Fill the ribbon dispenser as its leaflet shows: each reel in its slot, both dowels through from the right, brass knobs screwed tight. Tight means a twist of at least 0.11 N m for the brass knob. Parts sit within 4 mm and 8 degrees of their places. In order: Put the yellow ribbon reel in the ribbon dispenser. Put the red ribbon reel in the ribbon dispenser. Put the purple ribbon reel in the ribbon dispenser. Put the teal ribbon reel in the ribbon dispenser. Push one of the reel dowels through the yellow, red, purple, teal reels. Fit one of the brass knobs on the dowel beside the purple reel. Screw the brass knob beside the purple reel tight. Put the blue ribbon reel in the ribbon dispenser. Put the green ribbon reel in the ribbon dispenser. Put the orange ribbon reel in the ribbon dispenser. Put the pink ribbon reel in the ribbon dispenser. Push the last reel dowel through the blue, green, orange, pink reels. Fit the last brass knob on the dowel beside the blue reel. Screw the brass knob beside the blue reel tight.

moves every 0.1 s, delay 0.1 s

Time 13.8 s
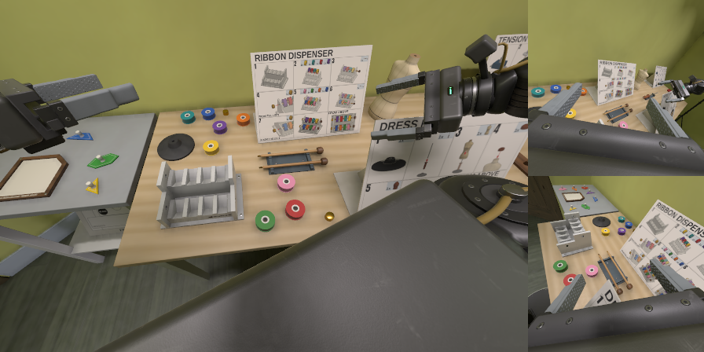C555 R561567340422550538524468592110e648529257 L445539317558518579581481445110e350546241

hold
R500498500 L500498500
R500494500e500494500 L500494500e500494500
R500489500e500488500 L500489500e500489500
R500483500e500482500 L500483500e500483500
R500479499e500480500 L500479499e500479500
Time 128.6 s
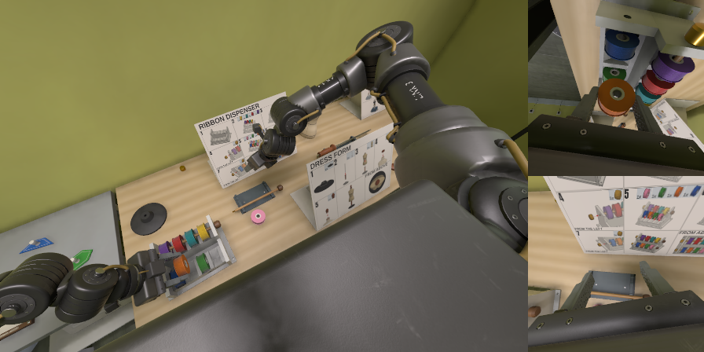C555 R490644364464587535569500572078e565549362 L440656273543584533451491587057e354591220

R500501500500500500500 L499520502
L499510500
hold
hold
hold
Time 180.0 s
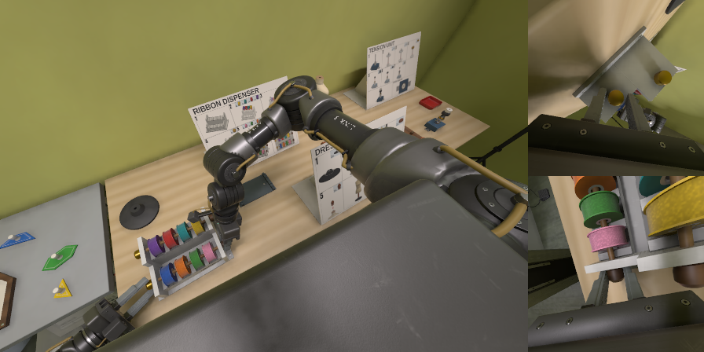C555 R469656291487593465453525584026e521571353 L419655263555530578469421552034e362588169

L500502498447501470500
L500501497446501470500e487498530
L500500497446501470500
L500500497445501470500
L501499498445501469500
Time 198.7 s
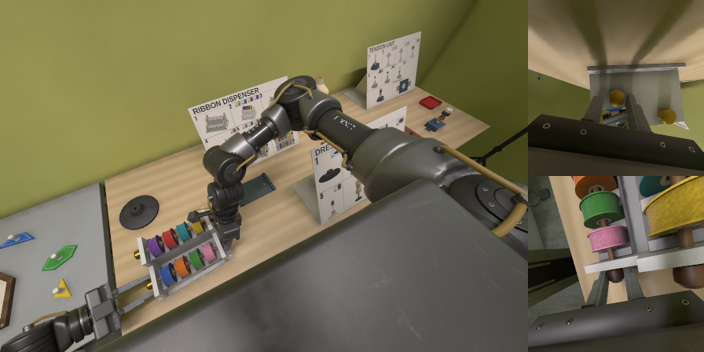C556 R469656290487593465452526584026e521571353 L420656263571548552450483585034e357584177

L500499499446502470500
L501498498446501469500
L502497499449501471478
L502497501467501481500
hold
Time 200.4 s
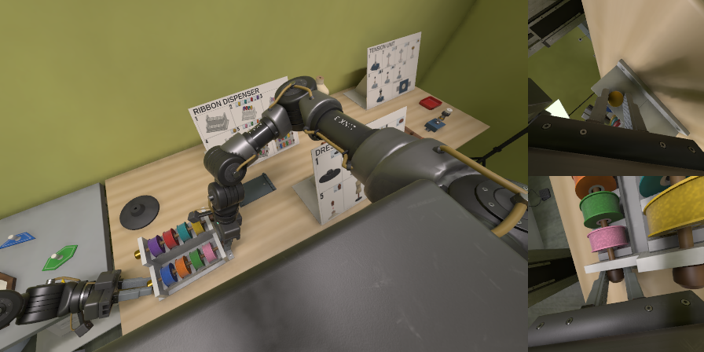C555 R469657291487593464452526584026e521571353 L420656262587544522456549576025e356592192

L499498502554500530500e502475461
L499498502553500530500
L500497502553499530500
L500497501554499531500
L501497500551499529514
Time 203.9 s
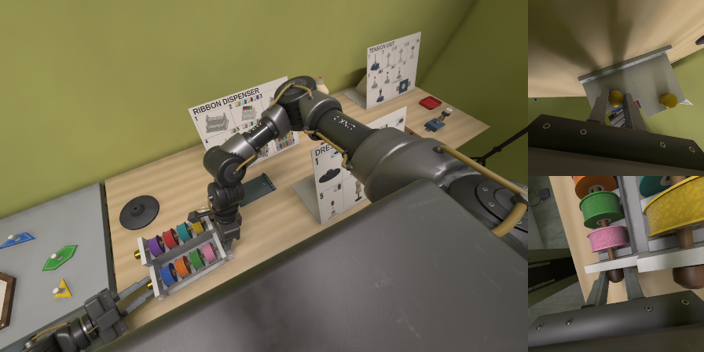C555 R469657290488593465452526584026e521571353 L420656263559538571461437567025e359584172

L500499500533499520500
L500500501514500509500
hold
hold
L500500500500500500500
hold
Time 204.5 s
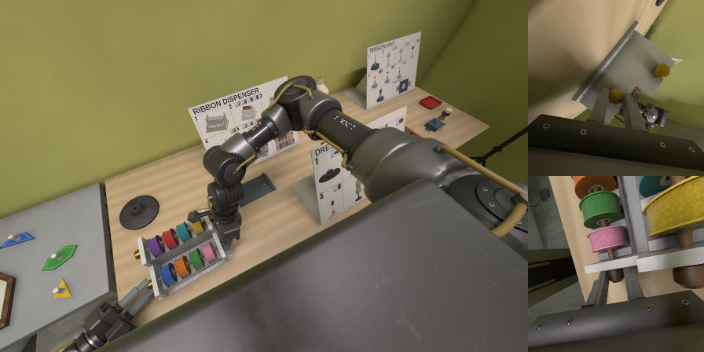C556 R469656290487593465452525584026e521571353 L420655263552521583478410537025e365591167

hold
hold
R500500500500500500515 L500500500500500500515
R500500500500500500512 L500500500500500500509
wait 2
L500500500499500499500
L500500500484500490500
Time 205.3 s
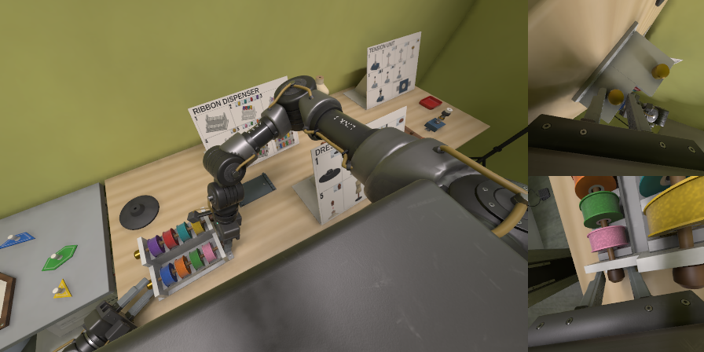C556 R469656290488593465452526584038e521571353 L419655263552521583478410537034e365591167

L500501500463500479500
L500502500450501472500
L501502498447501470500
L500501498446501470500
L500500497445501470500
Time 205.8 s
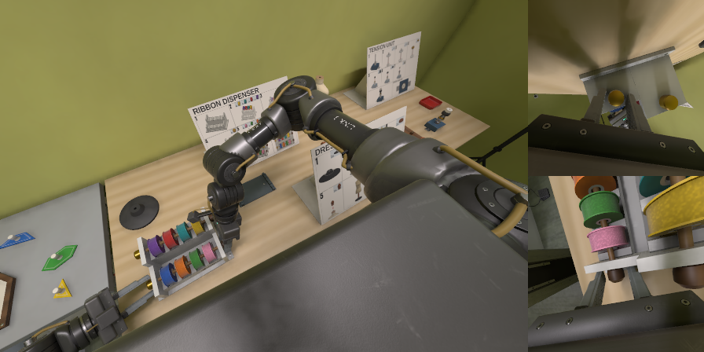C556 R469656290487593465452525584038e521571353 L420656263565544562454458578034e358584174

L500500497446501470500
L501499498446501469500
L501499498446501469500
L501498499447501469478
L501497500463501479500
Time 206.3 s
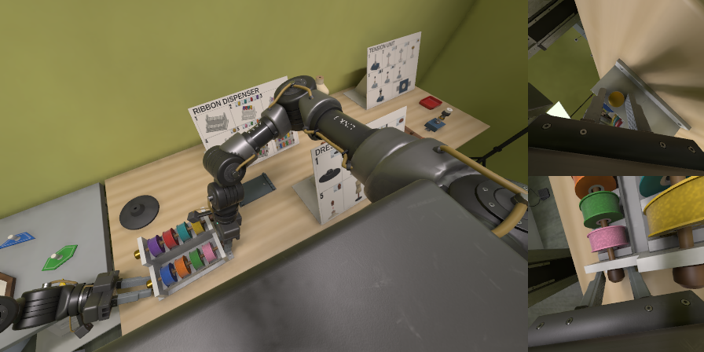C555 R469656290488593465452525584038e521571353 L420656262590539518460561568034e357594194

L502497501482501490500
hold
hold
L502499500
L502499500502500500500
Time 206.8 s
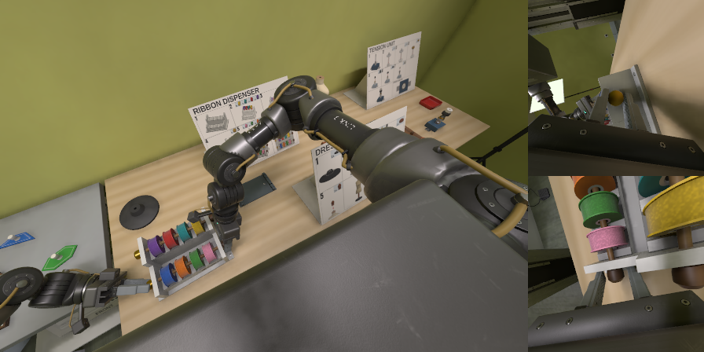C556 R469656291488593465452525584038e521571353 L420655262597525506475587543025e359600205

L502500500518500509500
L501501500538500521500e492478460
L501501500551500529500
L500500501553500531500
R500500499 L499500502554500531500
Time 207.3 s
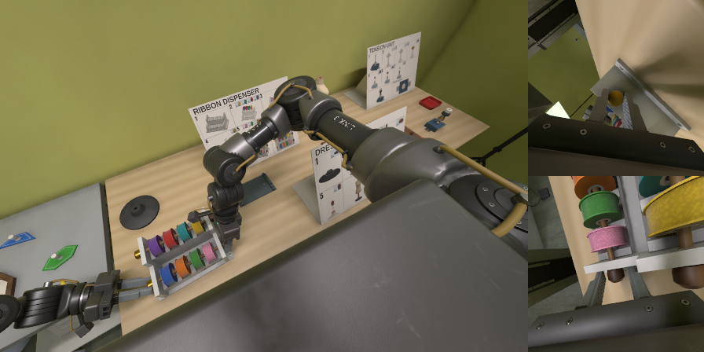C555 R469657291488593465452525584037e521571353 L420656262586545526454543578025e356593192

L499499502554501530500
L499498502553501531500
L499498501554500531500
L499497501555500532500
L499498501553500531500
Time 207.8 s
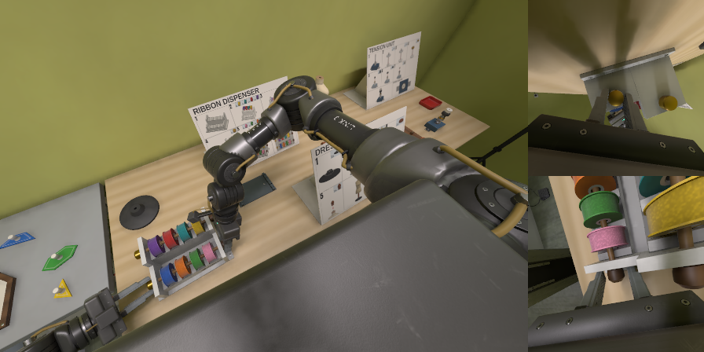C555 R469656290488593465452525584037e521571353 L420656263558536573462432563026e361586170

L499499501537500522500e515521491
L499499501517499511500
L499500501504499503500
hold
hold
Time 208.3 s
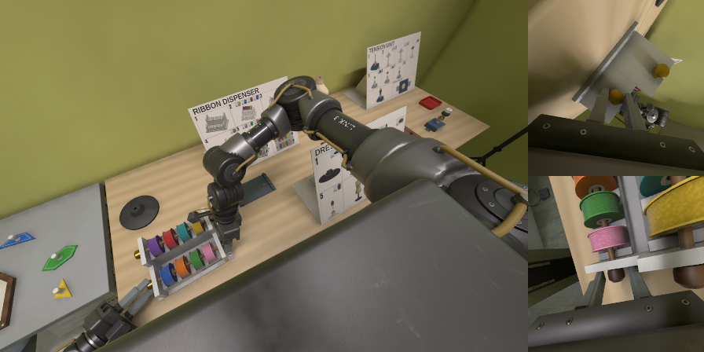C555 R469656290487593465452525584038e521571353 L419655263552521583479409537025e365591167

L499500500500500500515
L499500500500500500513
hold
L500500500
R501497502 L497499498
R505490506 L490495494
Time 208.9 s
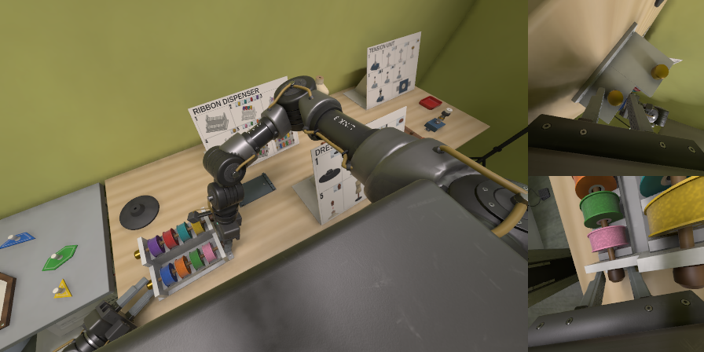C555 R469656290488593465452526584038e521571353 L419655263552521583479409537038e365591167

R510480510500501500503 L483486490500500500505
R515466513 L481470488
R518457513500500500508 L483456489500500500510
R519453509 L487448492
R516457504499500500503 L491452495
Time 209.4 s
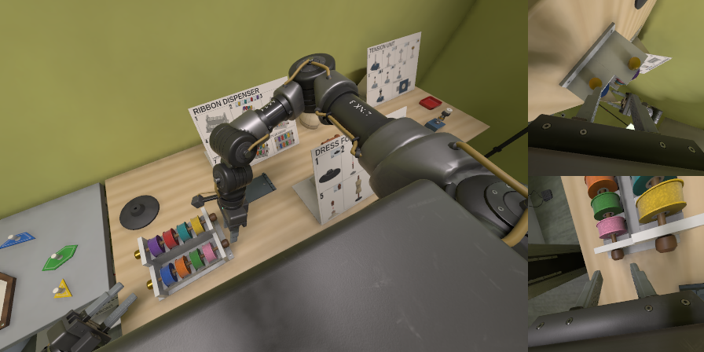C555 R475641296487593465453525584048e528561357 L411641258552521583479410537048e359576166

R512467502 L494464497
R507480501 L496477498
R503491500500499499500 L498489499
L499497500501500499505
hold
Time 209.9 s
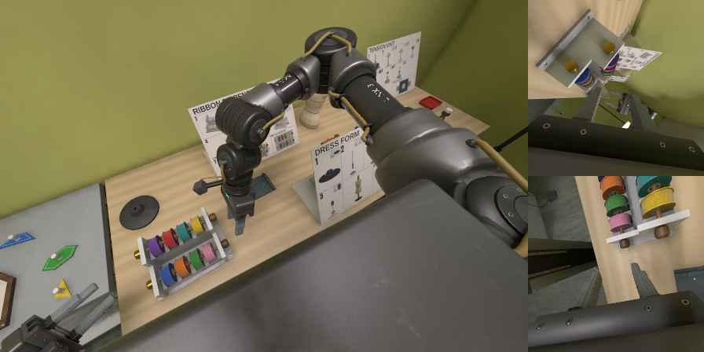C556 R479629297487593465452526584051e534550359 L408628257552521583479410537048e354558170

hold
L501500500500500500497
hold
hold
hold
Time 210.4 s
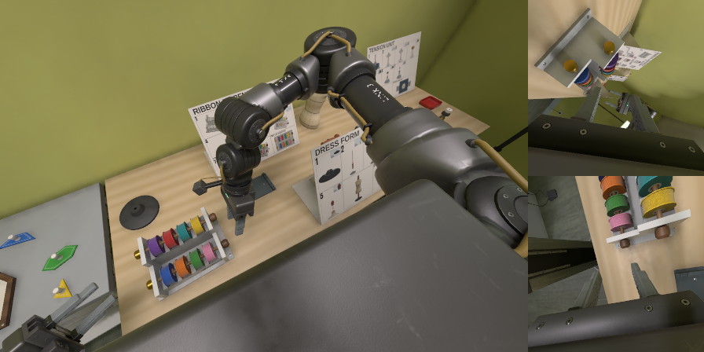C556 R479629297488593464452526584051e534550359 L408628257552520583478409536050e354559169

hold
hold
hold
hold
hold
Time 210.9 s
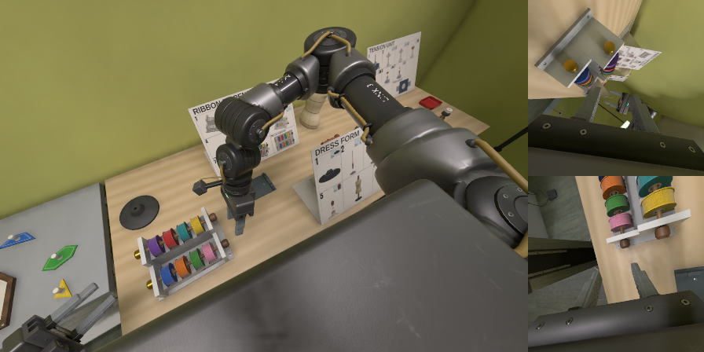C555 R479629297488593464452526584051e534550359 L409628257552520583478409536050e354559169

hold
hold
hold
hold
hold
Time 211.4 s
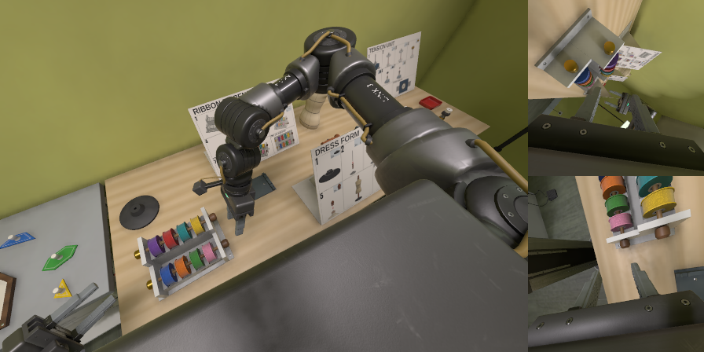C555 R479629297488593464452526584051e534550359 L409628257552520583478409536050e354559169

done
